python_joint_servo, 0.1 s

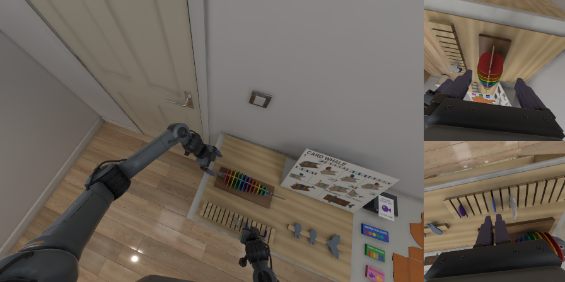R joints -33 29 -44 109 34 -55 34, 157 -182 132, 25 -6 -97, 23 97 0, 11. L joints 38 18 -57 66 -68 -15 8, 439 18 219, -14 -51 -85, 97 -26 -1, 94. Torso joints 772. Base. Camera 218 8 1041, 39 5 -92, 13 -99 0
right.servo_j([-0.578, 0.502, -0.774, 1.899, 0.594, -0.952, 0.598])
right.gripper.move(0.011)
left.servo_j([0.668, 0.320, -0.998, 1.145, -1.194, -0.270, 0.134])
left.gripper.move(0.094)
torso.move(0.772)
base.move(0.000, 0.000, 0.000)

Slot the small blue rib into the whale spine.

right.servo_j([-0.577, 0.506, -0.799, 1.890, 0.614, -0.941, 0.603])
